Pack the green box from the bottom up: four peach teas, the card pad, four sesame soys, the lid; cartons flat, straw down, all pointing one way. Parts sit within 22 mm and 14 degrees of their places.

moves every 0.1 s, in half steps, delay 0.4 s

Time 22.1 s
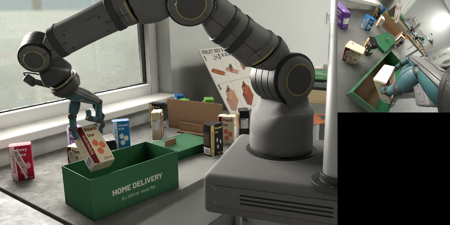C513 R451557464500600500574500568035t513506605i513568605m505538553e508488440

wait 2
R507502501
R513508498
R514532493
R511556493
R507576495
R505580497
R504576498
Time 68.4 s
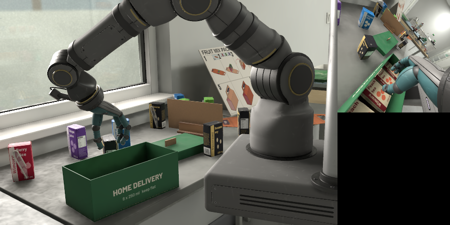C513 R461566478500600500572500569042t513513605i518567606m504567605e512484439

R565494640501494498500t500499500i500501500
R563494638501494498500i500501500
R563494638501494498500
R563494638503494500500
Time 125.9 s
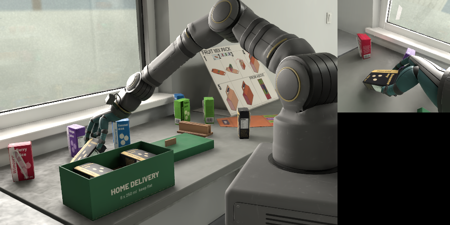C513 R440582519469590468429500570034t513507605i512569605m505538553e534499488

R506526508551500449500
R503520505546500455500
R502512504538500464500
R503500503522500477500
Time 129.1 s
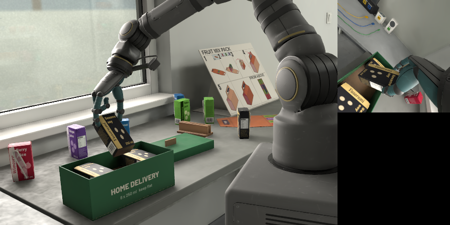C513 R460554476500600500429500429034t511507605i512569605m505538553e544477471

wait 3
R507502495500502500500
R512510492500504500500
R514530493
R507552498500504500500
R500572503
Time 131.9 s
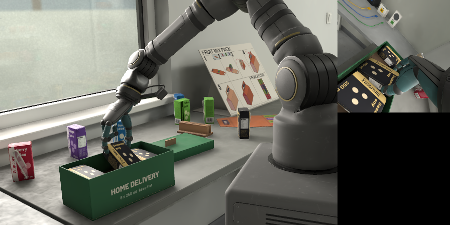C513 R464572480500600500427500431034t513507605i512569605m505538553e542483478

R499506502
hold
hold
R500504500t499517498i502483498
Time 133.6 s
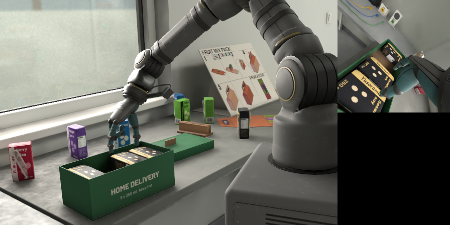C513 R467571485500600500426500433044t513501605i512577605m505537556e545482479

R593496603507572501500
R592496602507572501500
R592496605508572499500
R592498605507570498500
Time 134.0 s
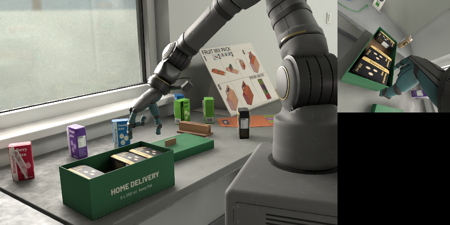C513 R481568500499600504407500463043t513501605i513577605m505537561e556475474

R592496605507570498500
R590496604507570498500
R590496604505572497500
R589496605507572495500
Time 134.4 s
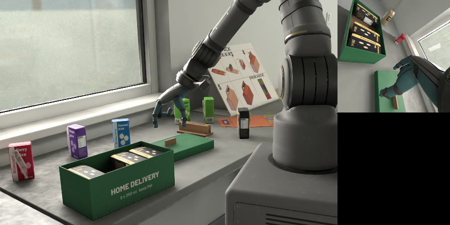C513 R497568518501600508400500506043t513501605i513577605m505536562e563472469

R589496605505572494500
R589496605505570494500
R589496605505570494500
R589498605505572494500
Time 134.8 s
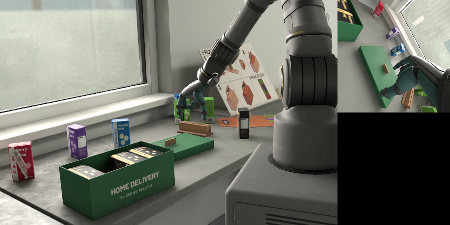C513 R514567537506599510412500548043t513501605i513577605m505536562e564471468

R589498605504572493500
R589496605502572491500
R583494600503566490500
R575494591503560490500
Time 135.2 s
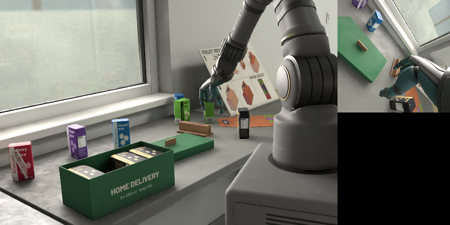C513 R530567555512599508441501580043t513501605i513577605m505536562e557473471

R555496568504546493500
R536498547502532494500
R517500523
hold
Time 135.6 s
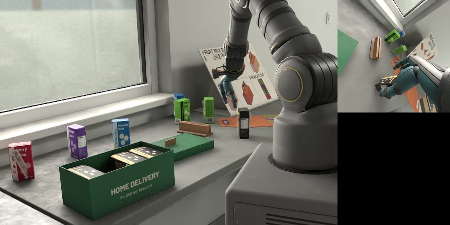C513 R546566574519598502480501598043t513501605i513577605m505536562e543482478

hold
R498500499500500500500
hold
hold
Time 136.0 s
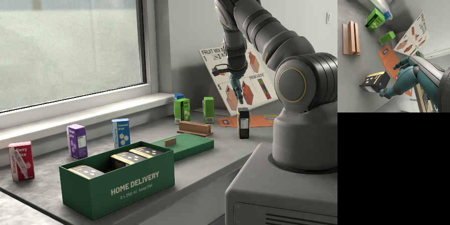C513 R554565583522597499503500600043t513501605i513577605m505536562e537492484

R500506500
R500514500
R500528500
R500540500
R498548499
R498548499
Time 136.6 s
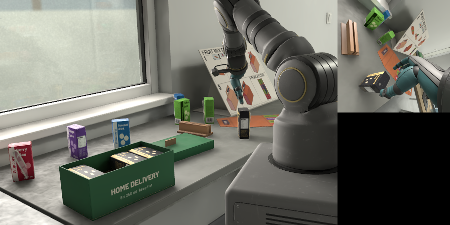C513 R554566583522597499503500600043t513501605i513577605m505536562e537492484

R497536500500498500500
R500524500
hold
hold
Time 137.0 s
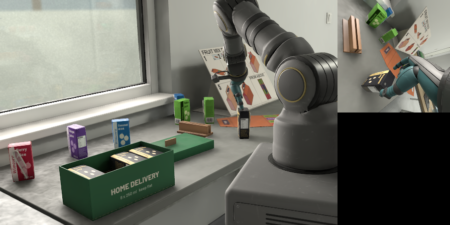C513 R554572583522597499503500600043t513501605i513577605m505536562e537495486

hold
R500504500t500502500i500497500
R500508500t500504500i500495500
R500510500i500495500
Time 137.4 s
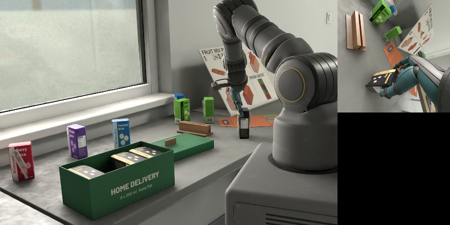C513 R554577583523597499502500600043t513501605i513577605m505536562e537497487

Rt500504500i500495500
Rt500503500i500495500
Rt500503500i500495500
Rt500506500i500493500
R498496499t501514500i501486499m500500498
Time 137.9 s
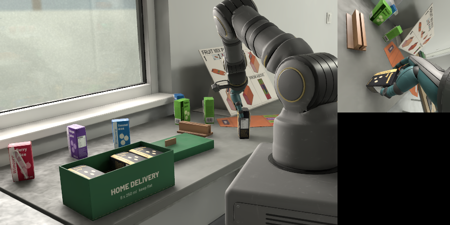C513 R554578583522597499502500600039t513504605i513573605m505536562e537497488

R498488499t502521498i502480497m500500497
R498478499500500506500
R497476492500500521500t501522497i502479496m500500497
R493480484500500540500m500500497
R488488477500498555500
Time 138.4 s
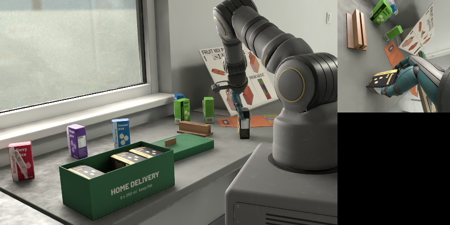C513 R554579583522597499502500600035t512506605i513570605m505537562e537497488

R485492471501498564500m500500497
R484496473502498568500e639468498
R484498473502498565500e636488498
R487506478503498555500m500500498e618506501
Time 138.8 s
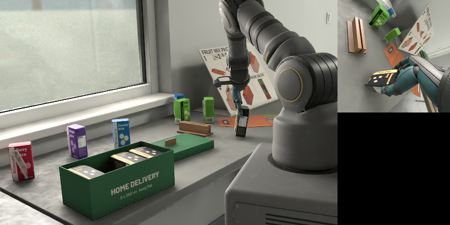C513 R553576582512599499502500600033t513507605i513569605m505537558e542492487

R493514484502498541500
R502522491500498518500
R512528495498498499500m500501499
R523526498500498482500
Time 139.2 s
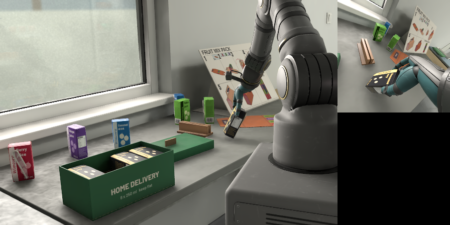C513 R550575577474597500501501600033t513507605i513569605m505537555e564486487

R531524498501500472500
R534524500500500466500
R533526499499500465500
R528530501500500460500
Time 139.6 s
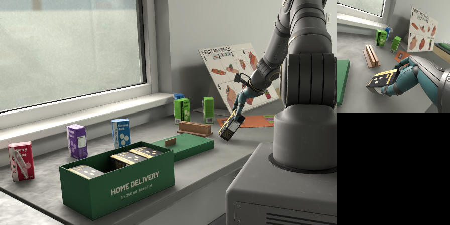C513 R549578575459591500500500600033t512507605i513569605m505537553e576488488

R524532500499500455500
R517534499498500443500
R511532499499500436500
R506524500501500440500
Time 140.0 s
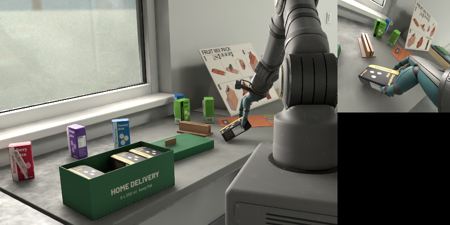C513 R555583575476597500500500600034t513507605i513569605m505538553e570488488

R502514501502500454500
R502498501501500472500
R502488501
hold
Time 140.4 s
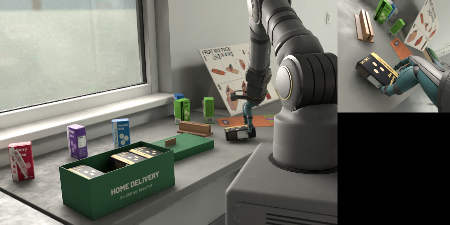C513 R560589575506600499500501600034t514507605i513569605m505538553e552491490

R501494498
hold
hold
hold
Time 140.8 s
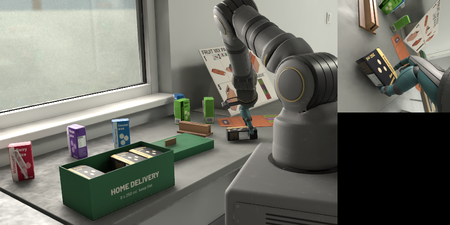C513 R561589575526596500500500600034t514507605i513569605m505538553e537497488

R500472500501496498500
R497442497500490500500
R488412487500474503500
R473404469499460504500
R449414449498448506500
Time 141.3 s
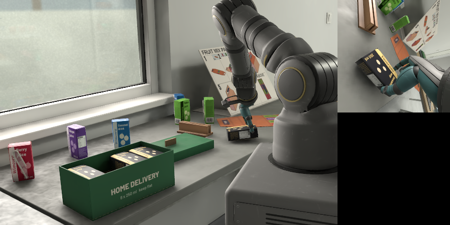C513 R562589575527596500500500600034t514507605i513569605m505538553e536497487

R425430428496442505500
R405450411495440506500
R396460400495440506500
R394466396495442506500
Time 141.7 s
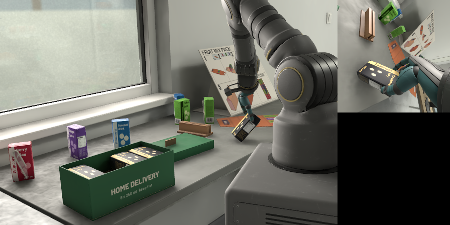C513 R560577573525597503487500599034t513507605i513569605m505538553e543486482

R392468395495442506500
R391470396495442506500
R391470396495440506500
R393470398495440506500
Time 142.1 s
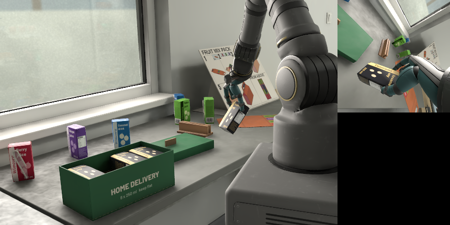C513 R545566559520598509454501589034t512507605i513569605m505538553e555473470

R393468398492440506500
R393468398492442506500
R391468396492442503500
R391470396492442503500
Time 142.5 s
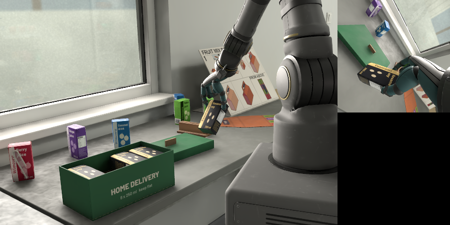C513 R527561541513598513426501567034t512507605i513569605m505538553e560467459

R390470398492442501500
R391470399492442501500
R391468399492442501500
R393470398492442501500
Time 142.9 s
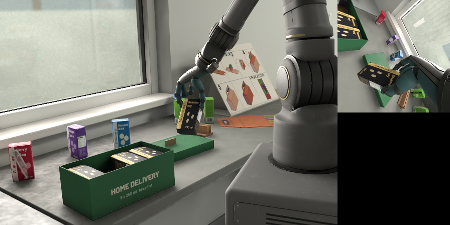C513 R508556523506599513407501537034t512507605i513569605m505538553e559465452

R391468399492442501500
R391470399492442501500
R393470401492442501500
R399480406493442499500
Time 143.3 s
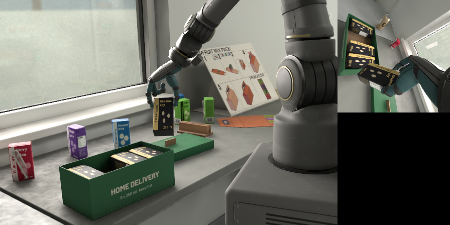C513 R489550504502599510400502503034t512507605i513569605m505538553e557465449

R410494415493442499500e441528544
R430520435493446499500
R451542456493452499500
R474552478496464499500
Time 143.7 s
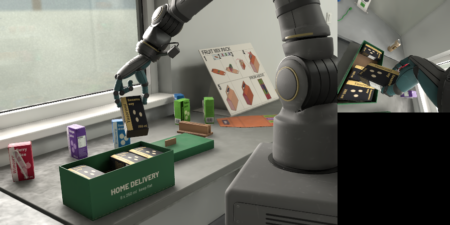C513 R470545486499600506405501467034t512507605i513569605m505538553e552466453

R489546491496476499500
R497528497497486500500
hold
Rt503521497i501480497
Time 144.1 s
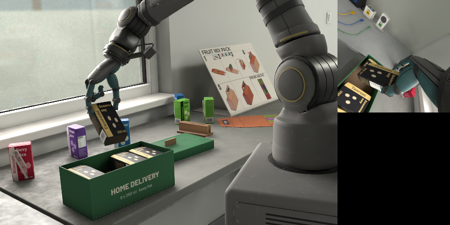C513 R457547473499600502422501438034t512507605i513569605m505538553e542472462

R502498501
hold
R502500501
R505504497501502498500
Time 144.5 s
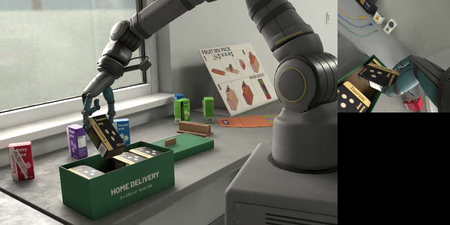C513 R455554472500600500430499429034t512507605i513569605m505538553e538476466

R508512494501504498500
R509530492
R508548494t500521498
R504564498
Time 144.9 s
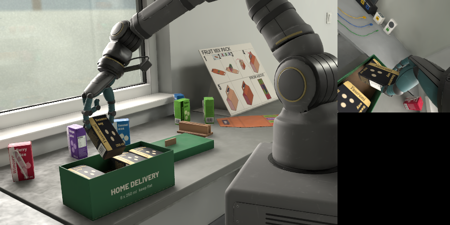C513 R455554472500600500430499429034t514507604i512569605m505538553e538476466

R500568500
R496560505
R494548508
R492536509
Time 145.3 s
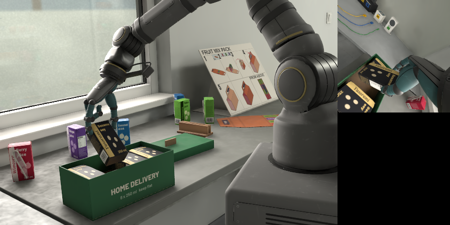C513 R457558471500600500428500430034t514507605i512569605m505538553e538476466

R494530508
R495522506
R497516503
hold
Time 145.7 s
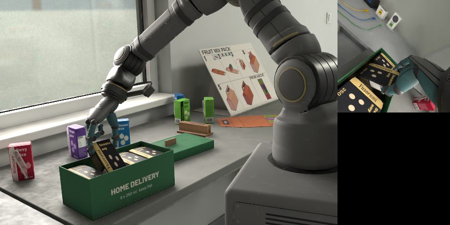C513 R456569471500600500428500430034t513507605i512569605m505538553e535480470

hold
hold
R500504500t500516498i502484498
R500508500t500505500i501495500
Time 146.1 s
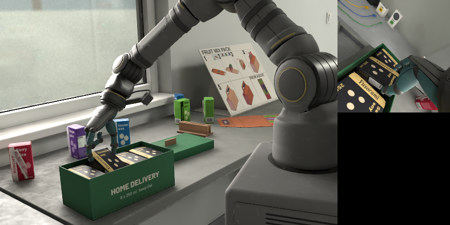C513 R455574472500600500428500430034t513507605i512569605m505538553e533483472

Rt500499500i500501500
R500504503t500499500
Rt500499500i499502500
Rt500498500i500502500
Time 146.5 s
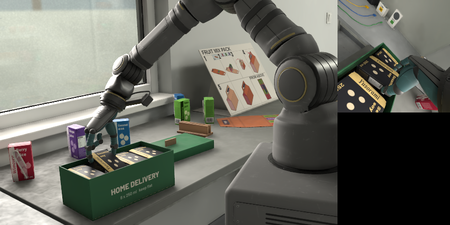C513 R455574472500600500428500430034t513507605i513569605m505538553e533483473

Rt500495500i500506500m500500501
Rm500499505
Rt500498500m500500505
R500498500m500500505
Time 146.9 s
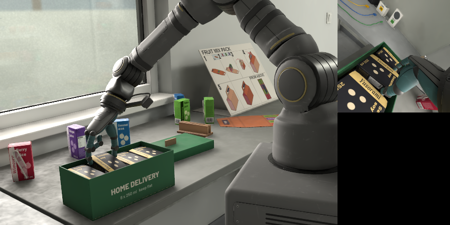C513 R455575472500600500428500430038t513504605i512572605m505538553e533484473

R500488500t500501500m500500505
R502474501
R507450511m500500503
R515438529
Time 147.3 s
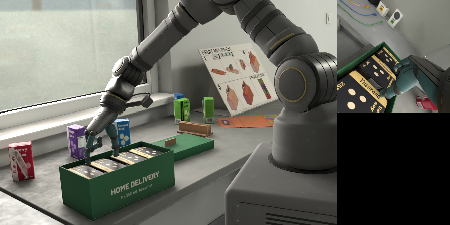C513 R455575472500600500428500430044t513500605i512577605m505537557e533484473

R533454563500502500500m500500501
R552486597
R566514622
R570522631
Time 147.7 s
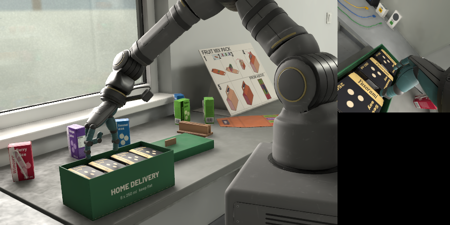C513 R456570473500600500428500430044t513501605i512577605m505537562e534482472

R571524632
R571524632500502500500
R571524632
R570524631
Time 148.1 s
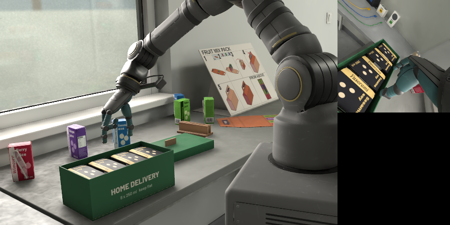C513 R464567490500600500428500431043t513501605i512577605m505537562e539481474

R570524631
R568524629
R565522624
R558520610
